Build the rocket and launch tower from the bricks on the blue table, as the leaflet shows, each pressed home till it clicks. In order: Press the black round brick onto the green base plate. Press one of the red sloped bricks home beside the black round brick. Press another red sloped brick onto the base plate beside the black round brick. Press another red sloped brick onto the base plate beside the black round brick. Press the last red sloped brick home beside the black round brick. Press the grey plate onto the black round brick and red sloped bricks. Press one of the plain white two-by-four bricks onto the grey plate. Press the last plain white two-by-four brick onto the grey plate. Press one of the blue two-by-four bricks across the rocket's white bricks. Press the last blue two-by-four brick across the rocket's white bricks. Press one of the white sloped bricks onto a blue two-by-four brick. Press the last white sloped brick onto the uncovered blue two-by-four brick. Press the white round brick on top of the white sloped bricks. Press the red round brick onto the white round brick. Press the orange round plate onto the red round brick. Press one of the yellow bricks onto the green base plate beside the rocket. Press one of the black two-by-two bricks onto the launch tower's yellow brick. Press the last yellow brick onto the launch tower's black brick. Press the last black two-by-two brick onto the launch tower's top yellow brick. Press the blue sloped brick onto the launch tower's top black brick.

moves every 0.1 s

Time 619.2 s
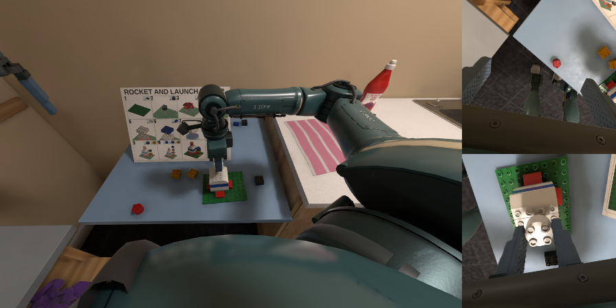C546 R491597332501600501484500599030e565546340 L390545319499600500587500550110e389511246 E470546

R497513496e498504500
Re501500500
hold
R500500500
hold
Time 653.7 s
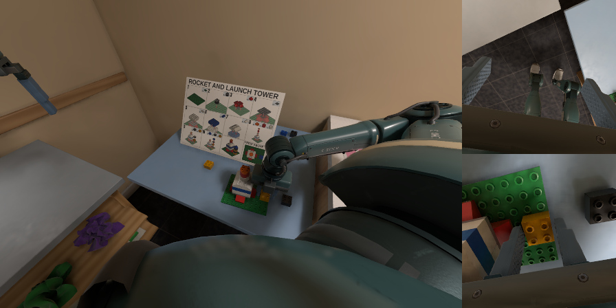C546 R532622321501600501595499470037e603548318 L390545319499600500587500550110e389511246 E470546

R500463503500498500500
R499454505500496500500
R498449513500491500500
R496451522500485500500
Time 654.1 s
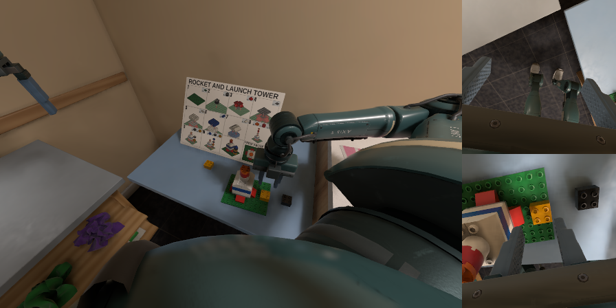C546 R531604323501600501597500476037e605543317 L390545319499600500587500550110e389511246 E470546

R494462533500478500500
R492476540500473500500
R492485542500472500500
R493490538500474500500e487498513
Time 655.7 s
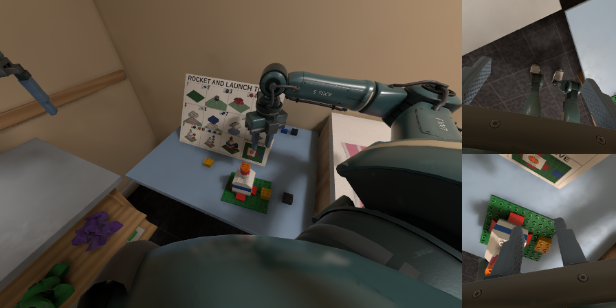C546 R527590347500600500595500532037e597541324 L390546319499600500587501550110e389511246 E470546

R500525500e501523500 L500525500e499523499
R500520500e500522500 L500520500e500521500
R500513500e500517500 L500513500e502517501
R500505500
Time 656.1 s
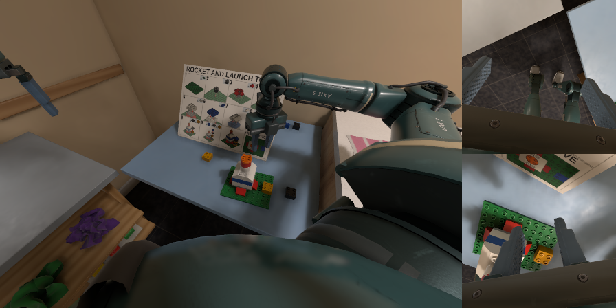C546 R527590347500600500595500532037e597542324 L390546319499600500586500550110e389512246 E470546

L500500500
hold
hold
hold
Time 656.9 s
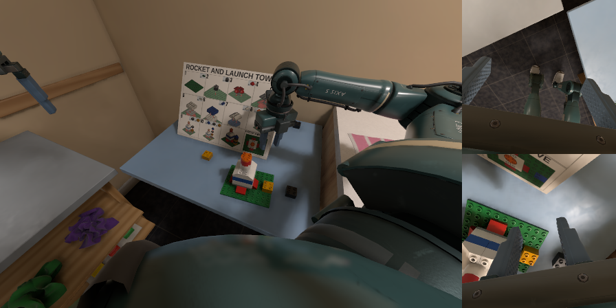C546 R536589348500600500594500535042e604540318 L390545319499600500586500550110e389511246 E470546

R557501514500493500500
R561501519500492500505
R560501526500490500500
R556501533500488500500
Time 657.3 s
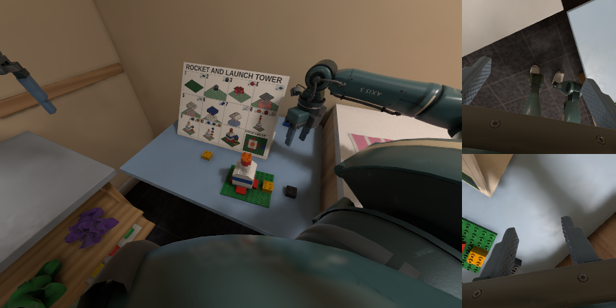C546 R560589356500600500589500545053e614537304 L390545319499600500587500550110e389511247 E470546

R549501542500486499500
R540501550501485499500
R530503556501484500500
R522505560501483500500
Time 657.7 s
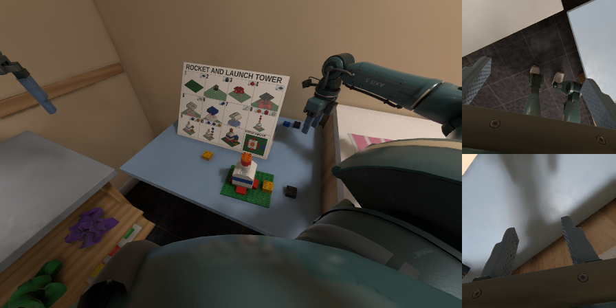C546 R578590375499600499578501563053e612538309 L390545319499600500587500550110e389511246 E470546

R514507561501483499500
R507509559501485499500e460505543
R503514552501487499500
R500518546501488499500
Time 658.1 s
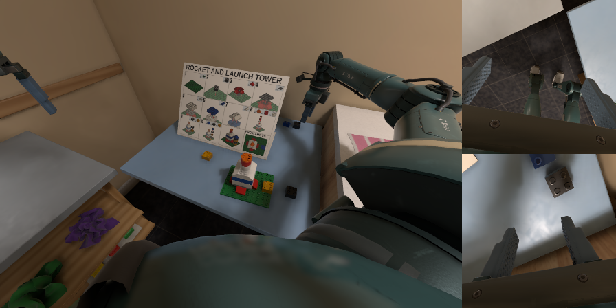C546 R583594398499600499563501578053e596541325 L390545319499600500587501550110e389511246 E470546

R498523535501490499500
R497523523501494499500
R498518511
R498510505501499499500
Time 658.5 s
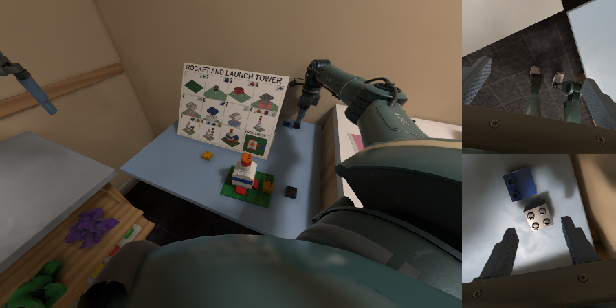C546 R583603408500600499555501583053e582545334 L390545319499600500586501550110e389511246 E470546

hold
hold
hold
hold
hold
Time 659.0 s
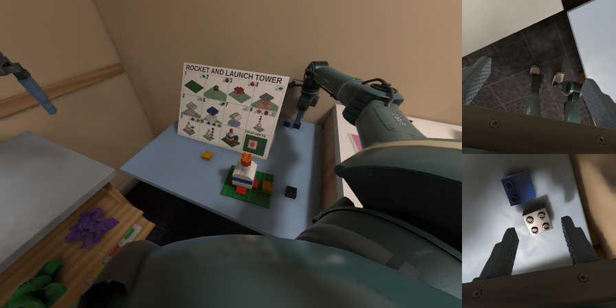C546 R582604409500600500555500584053e581545334 L390545319499600500586500550110e389511246 E470546

R500496500e500496500 L500497500e500497500
R500490500e500490500 L500490500e500491500
R500482500e500483500 L500482500e500483500
R500476500e500478500 L500476500e501477500
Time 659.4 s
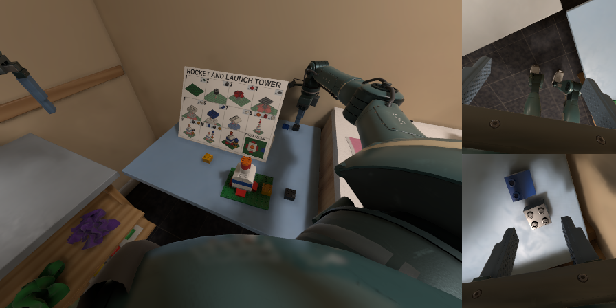C546 R583603409500600500555500584053e581546334 L390545319499600500587500550110e389512246 E470546

R500472500e501475500 L500473500e502475501
R500475499e500477500 L500475500e501478500
R500478499e500478500 L500477500e500478500
R500479500e499478500 L500479500e499478500
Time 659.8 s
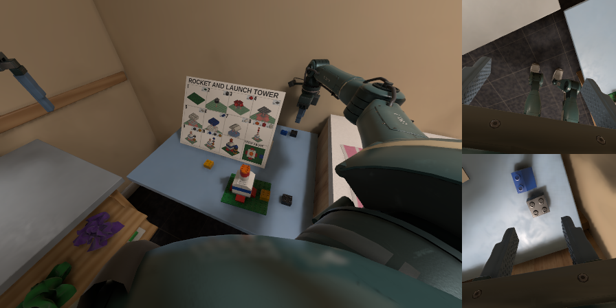C546 R583602408500600499555500584053e582546334 L390543319499600500586500550110e389512247 E470546

R500476500e499476500 L500477500e500476499
R500476500e500476500 L500476500e500476500
R500477500e500476500 L500476500e500476500
R500481500e499478500 L500481500e499479499
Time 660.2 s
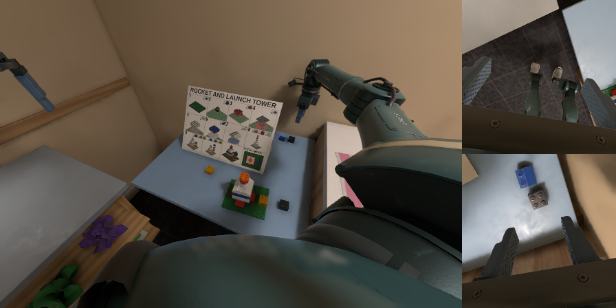C546 R583602408500600500555500584053e582546334 L390544319499600500587500550110e389512247 E470546

R499488500e499484500 L500489500e498485498
hold
R500500500
hold
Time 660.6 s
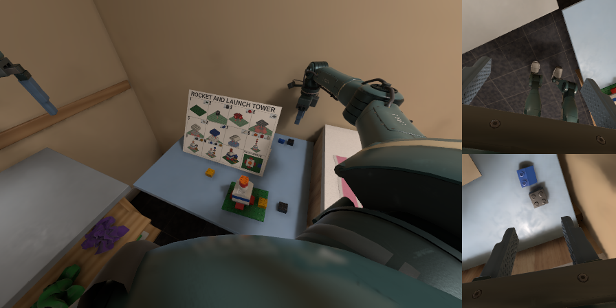C546 R582604408500600499555500584053e582545334 L390545319499600500586501550110e389511246 E470546

hold
hold
R499503489500499500500
R498507476
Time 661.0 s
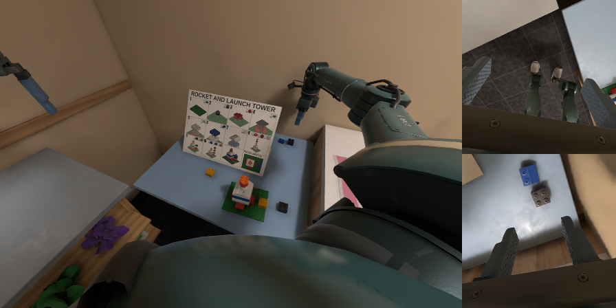C546 R582604405501600500554500584053e584545332 L390545319500600500586500550110e389511246 E470546

R497510462500498500500
R494512453499497501500
R491515444499496501500
R489516439499496501500
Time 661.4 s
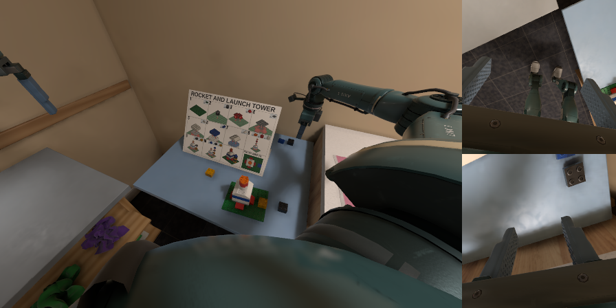C546 R580610386501600500550500586053e603544319 L390545319500600500587500550110e389511246 E470546

R486517436499496501500
R484518435499496501500
R481518437499496501500
R479518438499495501500
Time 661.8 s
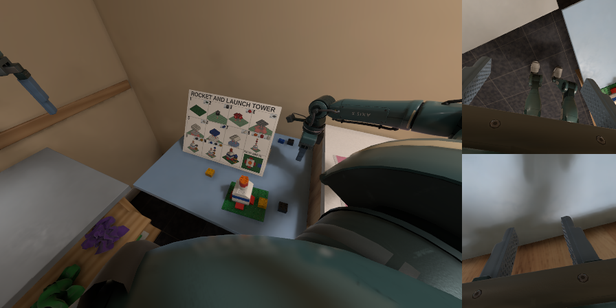C546 R574616364501600500546500589053e614538305 L390545319499600500586500550110e389511246 E470546

R475518439499495500500
R472518439499496500500
R470518441499496501500
R470517443499496501500
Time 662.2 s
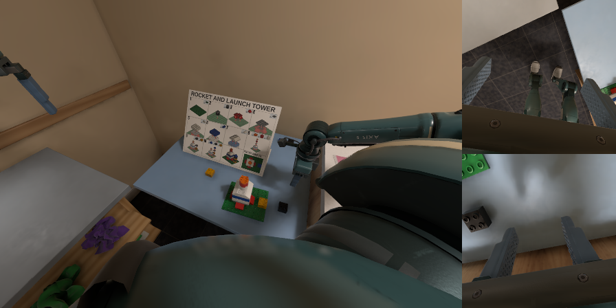C546 R561625336501600500539500592053e617535300 L390545319499600500586500550110e389511246 E470546

R470516447499496501500
R471514453499496500500
R476511464500497500500
R482508474500498500500
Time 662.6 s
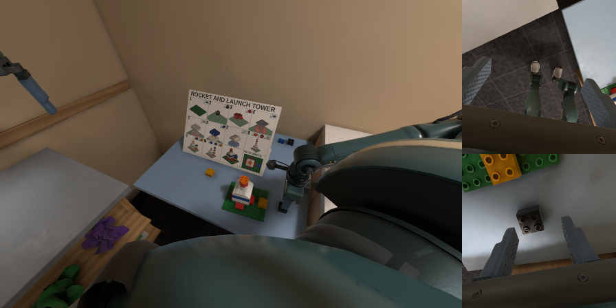C546 R550630319501600500535499594053e615539304 L390545319499600500587500550110e389511246 E470546

R490504485
hold
hold
hold
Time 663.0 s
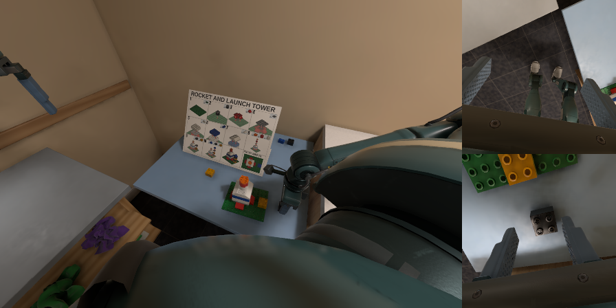C546 R549631316501600500534500594053e613541306 L390545319499600500587500550110e389511246 E470546

R503504502500499500500
R506508503
R505514503500499499500
R502517501500499499491
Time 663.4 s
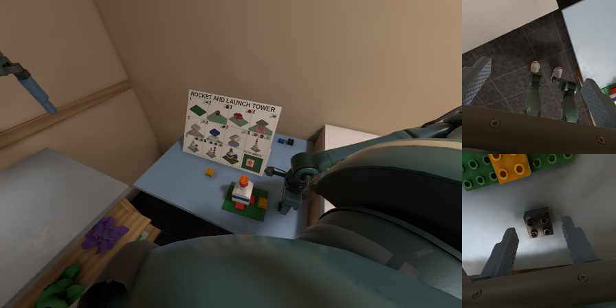C546 R550635317502600500533499594053e613541306 L390545319499600500587500550110e389511247 E470546

R500515500
R500510500
hold
hold
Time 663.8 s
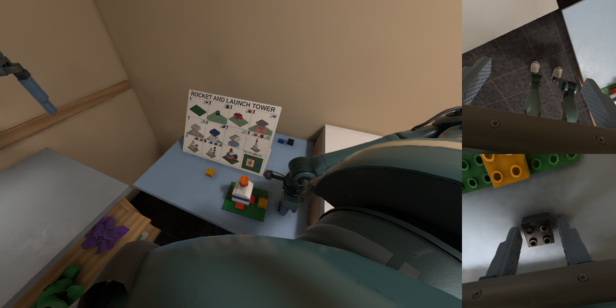C546 R551639317502600500533499595044e612543308 L390545319499600500586500550110e389511246 E470546

hold
R500500500500500500476
hold
hold
hold
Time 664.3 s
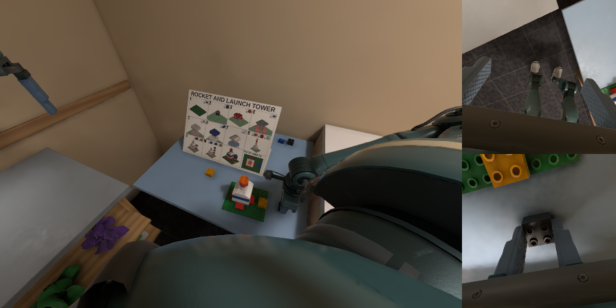C546 R551639317502600500533499595031e612543308 L390545319499600500586500550110e389511246 E470546

hold
hold
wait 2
R499490500
R497479500
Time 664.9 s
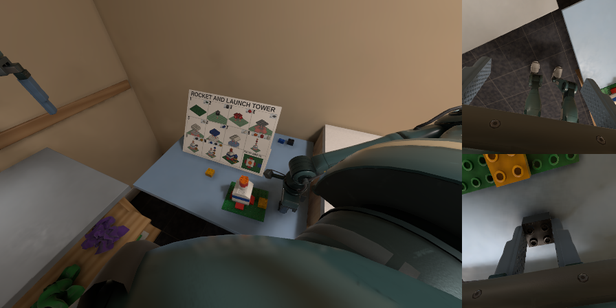C546 R550636317502600500533499595030e612543307 L390545319499600500586501550110e389511246 E470546

R487471502
R476471505500499501500
R464481507500498501500
R460494507e472520532
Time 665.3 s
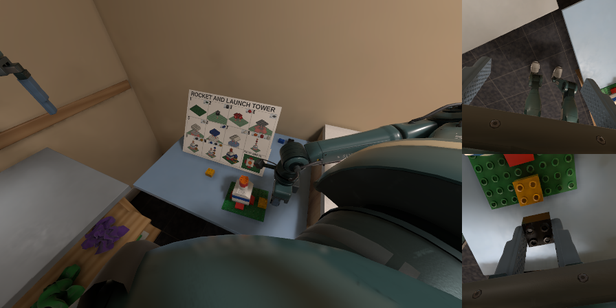C546 R539626319501600500531500595030e610544311 L390545319499600500586501550110e389511247 E470546

R468505506500499500500e474518528
R481510505500499500500
R492509501
hold
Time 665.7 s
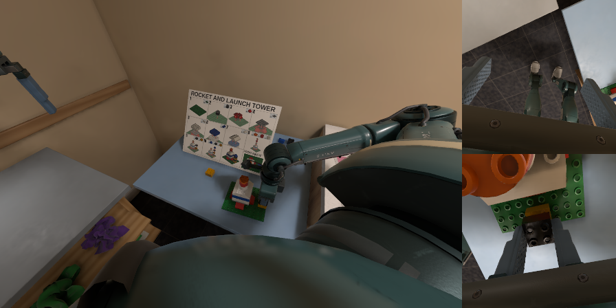C546 R531629321501600500530500595030e602550319 L390545319499600500586500550110e389511246 E470546

hold
hold
R500501500
R501502501500500499500
R501503501
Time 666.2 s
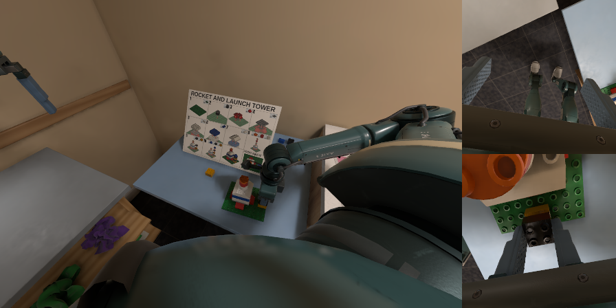C546 R532630321501600500531500595030e602550319 L390545319499600500587500550110e389511247 E470546

R500504500
R500506500
R500507500
R500507499
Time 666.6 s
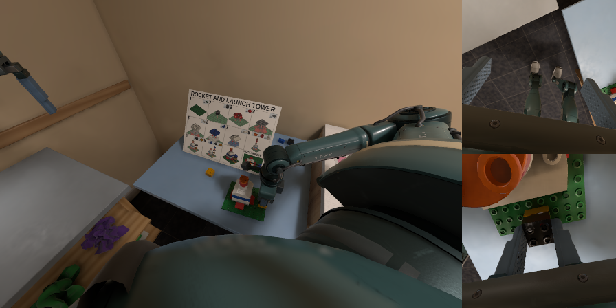C546 R532631321502600500530499595030e601551320 L390545319499600500587500550110e389511247 E470546

R500509499
R500512499
R501511498
R501507499
